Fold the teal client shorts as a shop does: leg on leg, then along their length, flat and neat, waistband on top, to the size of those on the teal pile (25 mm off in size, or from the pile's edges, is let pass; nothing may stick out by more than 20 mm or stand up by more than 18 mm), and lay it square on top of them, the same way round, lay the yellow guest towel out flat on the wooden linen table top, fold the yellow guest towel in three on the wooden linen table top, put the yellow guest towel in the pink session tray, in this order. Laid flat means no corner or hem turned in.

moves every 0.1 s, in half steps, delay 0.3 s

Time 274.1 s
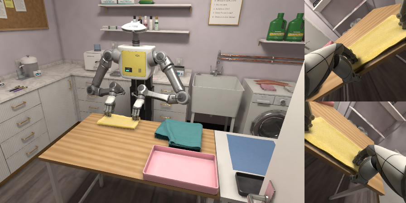C523 R420675599496599484477483404043t514521634i525581635m507581635r489581631e361653684 L472675585496598483524517596044t514479634i525419635m507419636r489419632e565636595

R505512517472500507500e493492537 L505512519472500507500
R505512517472500507500m500498500e496492534 L505512517472500507500e506520534
R505512517470500507500e497492530 L503512515472500507500e512524545
R505512515470500507500i499499500 L503512515472502509500e510520543
R504512513472500507500 L503512515472502507500e509518538
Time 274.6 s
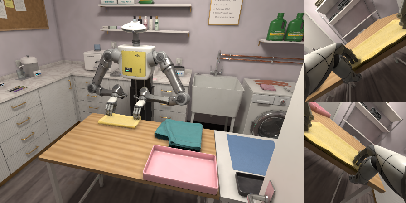C523 R420676602490592463478462410043t514521634i525581636m507581635r489581631e360651693 L473676588491592462522539589044t514479634i525419635m506419635r489419632e565639600

R502510511475500505500 L502512513474500507500e508518542
R502510511477498506500i500498499 L502510509476500508500e506516536
R502508509479498506500 L502510509479500506500e500510520
R503508507481500505500 L503508507483500505500
R503506507485500503500i500498500 L501506506485500503500
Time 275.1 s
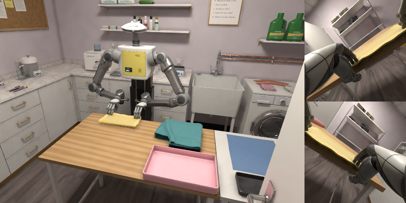C523 R421678604484578439481438424044t514521634i525581636m507581636r489581631e359650699 L473679591485578439519563575044t514479634i525419635m506419635r489418632e567645612

R503506507489500502500 L501506506487500504500m500504500
R501504506491500502500 L501506506491500502500e503508517
R501502504491500502500 L501504504493500503500
R501502504494500501500 L502502502494500501500i500502500m500504499e506506521
Le507504518
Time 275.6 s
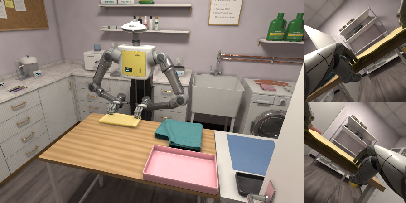C523 R421679605482568429483427434044t514521634i525581635m507581636r489581631e359650699 L474680591482568429517574566044t514479634i525419635m506419635r489418632e566646614

L502502502
hold
hold
R500500500498500502500t500502500i500497500m500496499r500497500 L500500500t500497500i500504500m500502499r500503500
R500498500t501504500i500495500m500494499r500495500 L500496498502500502500t501495500i500506500m500501500r500505500
